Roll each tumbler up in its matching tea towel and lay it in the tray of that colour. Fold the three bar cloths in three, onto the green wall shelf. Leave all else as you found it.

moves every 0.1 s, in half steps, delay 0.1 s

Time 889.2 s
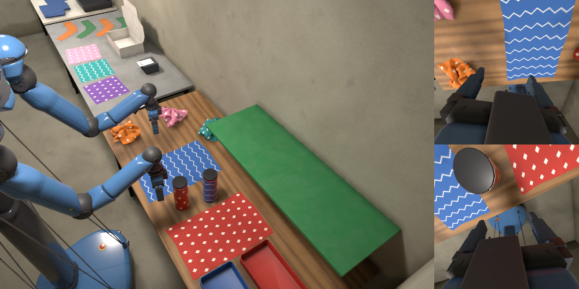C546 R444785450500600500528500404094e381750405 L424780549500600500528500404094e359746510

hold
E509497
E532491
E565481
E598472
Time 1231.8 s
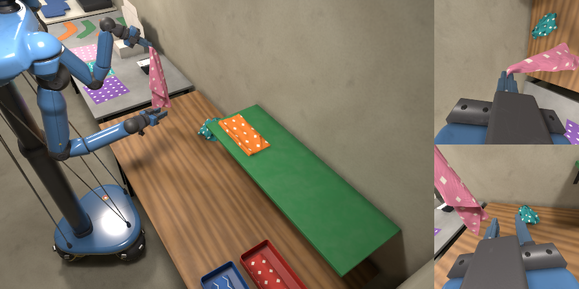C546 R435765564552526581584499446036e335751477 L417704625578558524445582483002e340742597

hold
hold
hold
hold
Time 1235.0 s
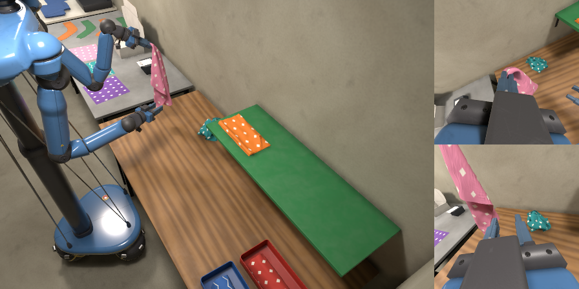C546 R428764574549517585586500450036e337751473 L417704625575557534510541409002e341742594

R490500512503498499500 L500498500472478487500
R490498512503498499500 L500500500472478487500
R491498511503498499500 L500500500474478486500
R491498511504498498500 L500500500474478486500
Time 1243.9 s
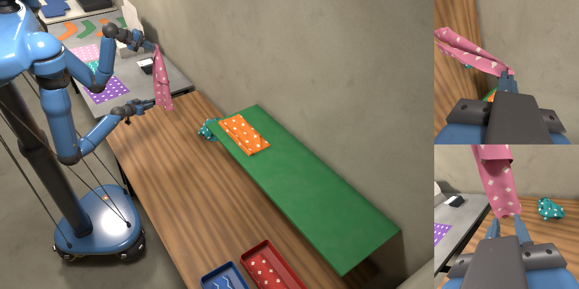C546 R412773590552534579583501445033e347752472 L425700613575554539552416516002e346740586

R504524500501524498500 L515492476499500497500
R504522500504526498497 L515492476501500498500
R504522500506526499500 L515490476502500497500
R504520500507526497500 L515490476
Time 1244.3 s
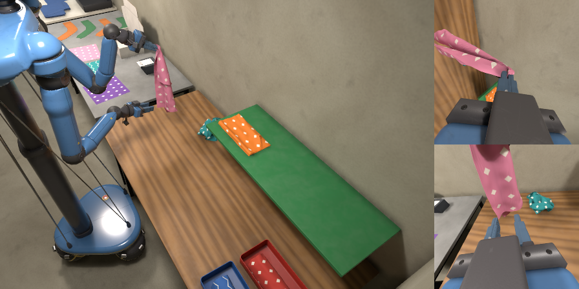C546 R413779590565535567572501430033e350753474 L428698608575553539551416516002e349739583

R506518499507524493500 L515490476
R506514501509522486500 L515490476501500498500
R506514501510518485500 L515492476502500497500
R506512501511516483500 L513492475
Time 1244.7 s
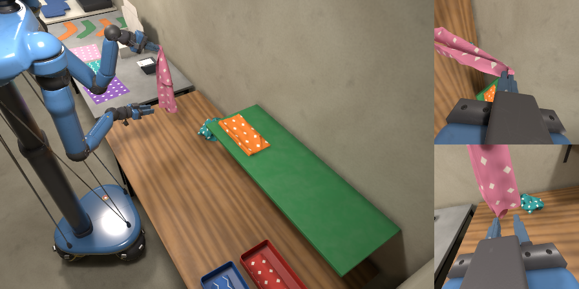C546 R414783590578527556558501418030e353753479 L431696603576552539550415515002e351737580

R506510501511516483500 L513490475499500497500
R506508501512516481500 L515490476499500497500
R506510501512516481500 L515492476502500497500
R506510501511516483500 L515492476
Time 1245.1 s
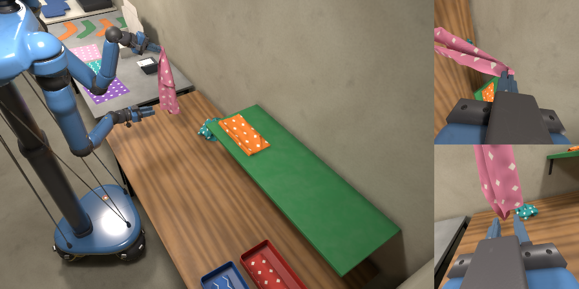C546 R415785590587511547548501412030e355754487 L435694598577550540548414515002e353736577

R505506503509514486500 L512492481
R503502502506510490500 L509494486
R503500499503506495500 L504496490
hold
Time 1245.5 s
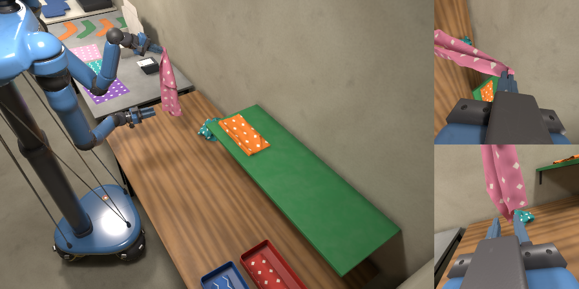C546 R417787591592498539539502408030e356754496 L437693593578549540547413514002e354734574

hold
hold
hold
hold
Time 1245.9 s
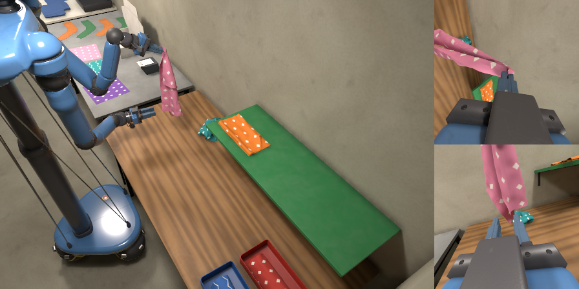C546 R417787590593497537538503407030e356754497 L437692593578549540547413514002e354734573

hold
hold
hold
hold
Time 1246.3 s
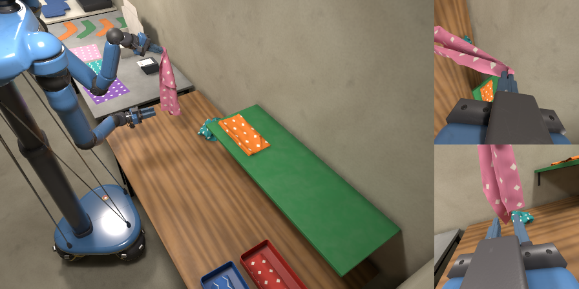C546 R417787590593498538538503407030e356754497 L437692593578549540547413514002e354734574

hold
hold
hold
hold
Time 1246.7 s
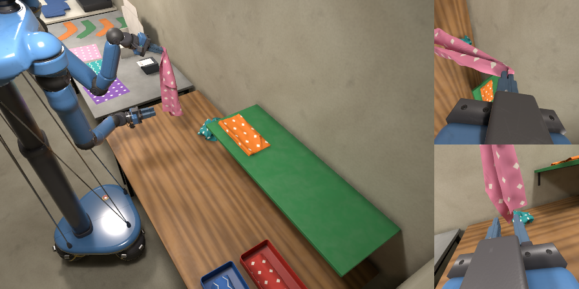C546 R417787590593498538538503407030e356754497 L437692593578549540547413514002e354734574

hold
hold
hold
hold
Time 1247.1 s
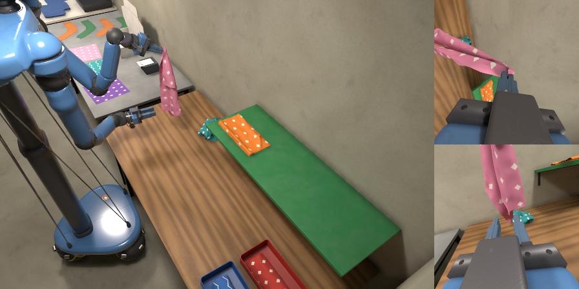C546 R417787590593498538538503407030e356754497 L437692593578549540547413514002e354734574

hold
hold
hold
hold
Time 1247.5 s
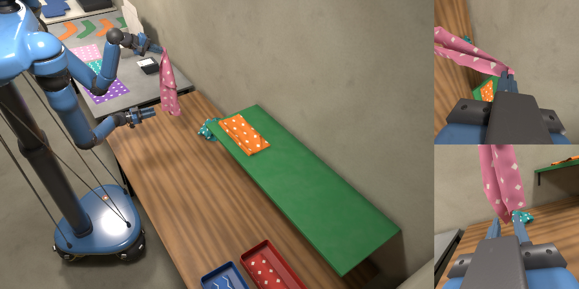C546 R417787590593498538538503407030e356754497 L437692593578549540547413514002e354734574

hold
hold
hold
hold
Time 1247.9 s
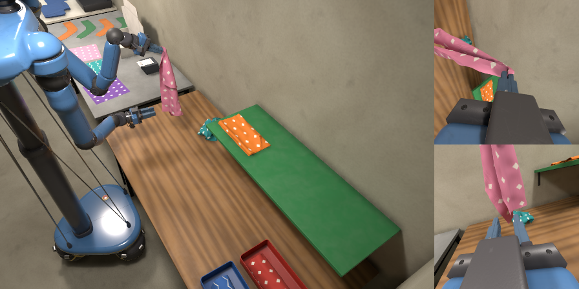C546 R417787590593498538538503407030e356754497 L437692593578549540547413514002e354734574

hold
hold
hold
hold
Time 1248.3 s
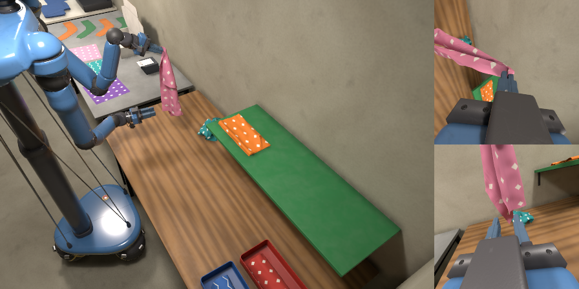C546 R417787590593498538538503407030e356754497 L437692593578549540547413514002e354734574

hold
hold
hold
hold
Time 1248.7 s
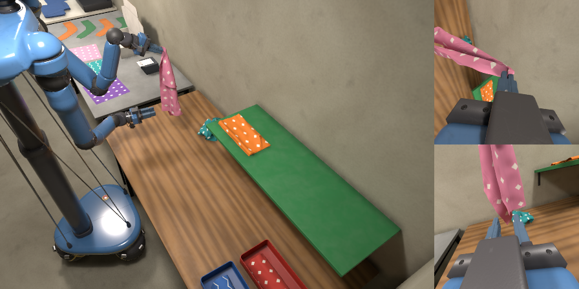C546 R417787590593498538538503407030e356754497 L437692593578549540547413514002e354734574

hold
hold
hold
hold
hold
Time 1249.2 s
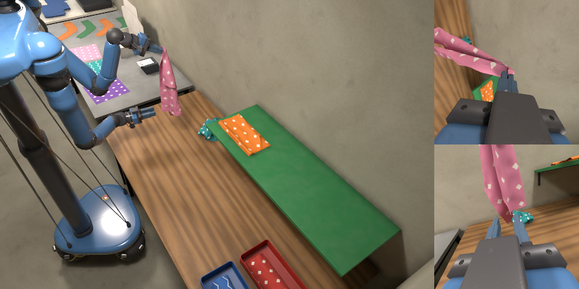C546 R417787590593498538538503407030e356754497 L437692593578549540547413514002e354734574

hold
hold
hold
hold
R508496503499500502500
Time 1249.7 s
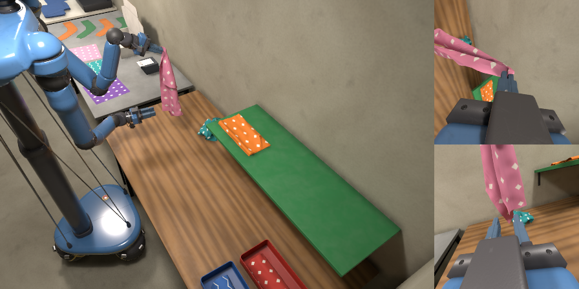C546 R417787590593498538538503407030e356754497 L437692593578549540547413514002e354734574

R517492503500500504497
R527490503499500506500
R533490504496498507500
R533492507496500507500
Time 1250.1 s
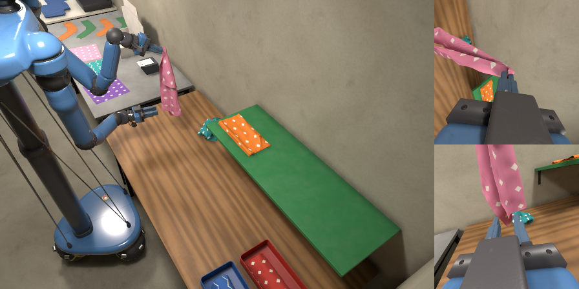C546 R421785591593501538538503407029e356754496 L437692593578549540547413514002e354734574

R531496510
R529498511501500503500
R525500509
R524500510
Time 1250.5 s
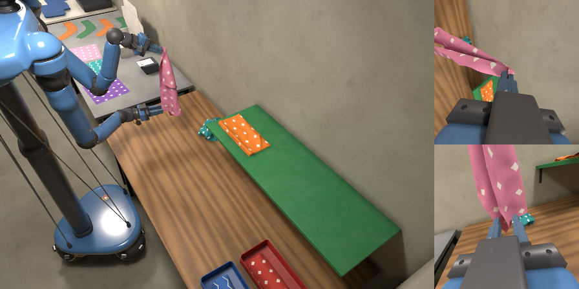C546 R428785593593505538538503407027e357753498 L437692593578549540547413514002e354734574

R524500510
R519500507
R513500506
hold
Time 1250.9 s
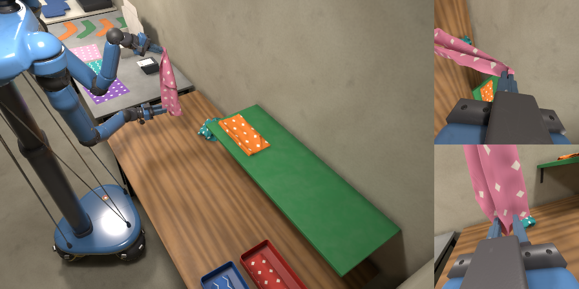C546 R433785595593505538538503407027e358753501 L437692593578549540547413514002e354734574

hold
R498500499500500500486
hold
R500500500
hold
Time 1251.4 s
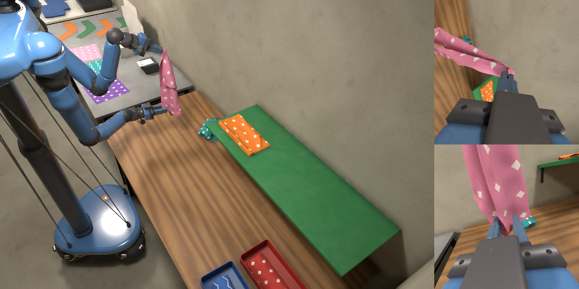C546 R433785595593505538538503407027e359753502 L437692593578549540547413514002e354734574

hold
hold
R500498500500500500487
hold
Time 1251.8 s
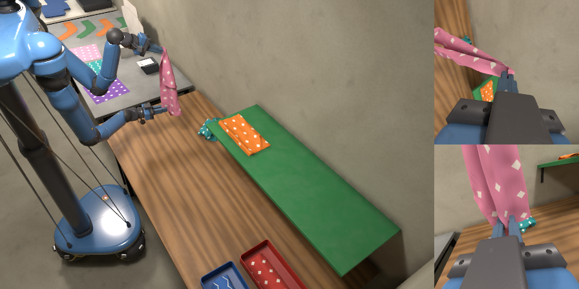C546 R434785595593505538538503407007e359753502 L437692593578549540547413514002e354734574

hold
hold
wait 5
R499500497498498499500 L499500502
R504494490494496499500 L497502505497498498500
